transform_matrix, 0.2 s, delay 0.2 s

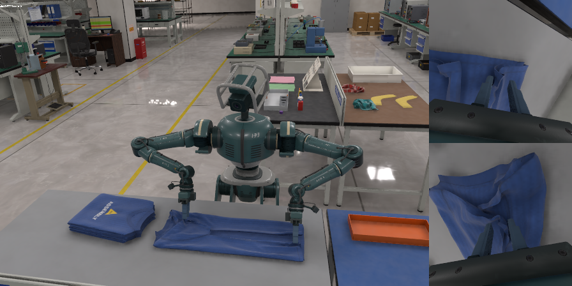R 346 -253 846, 34 0 -94, -94 1 -34, 30. L 454 259 842, 51 1 -86, 86 0 51, 30. Base. Camera 1747 193 1875, -89 -18 -41, -18 98 -4
right matrix: -0.014 -0.940 0.342 0.346 -1.000 0.014 -0.001 -0.253 -0.003 -0.342 -0.940 0.846; gripper: 0.030
left matrix: -0.003 0.861 0.508 0.454 1.000 0.000 0.006 0.259 0.005 0.508 -0.861 0.842; gripper: 0.030
base: 0.000 0.000 0.000

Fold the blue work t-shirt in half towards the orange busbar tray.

right matrix: 0.063 -0.971 0.230 0.336 -0.998 -0.063 0.010 -0.252 0.005 -0.230 -0.973 0.889
left matrix: -0.074 0.921 0.382 0.431 0.997 0.075 0.012 0.257 -0.018 0.382 -0.924 0.889
